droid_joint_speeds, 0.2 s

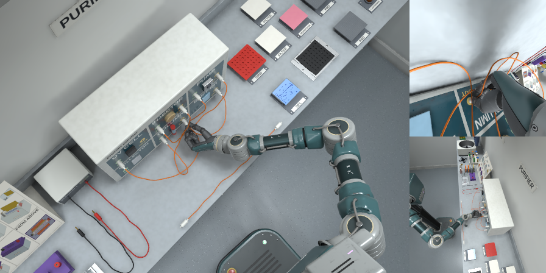R joints 54 42 -87 91 -1 -24 -50, 655 -96 71, 99 -3 -10, -4 73 -68, 0, tips 14 40 124, 21 54 126, 4 49 123, -10 40 66, -21 39 59. Torso joints 795. Base. Camera 292 161 1483, 20 -19 -96, -65 -76 1

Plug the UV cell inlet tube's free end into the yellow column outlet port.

[0.00, 0.00, 0.00, 0.00, 0.00, 0.00, 0.00, 1.00, 0.000, 0.000, 0.000, 0.000, 0.000, 0.000, 0.000, 0.000, 0.000, 0.000, 0.000, 0.000, 0.000, 0.000, 0.000, 0.000, 0.000, 0.000, 0.00]
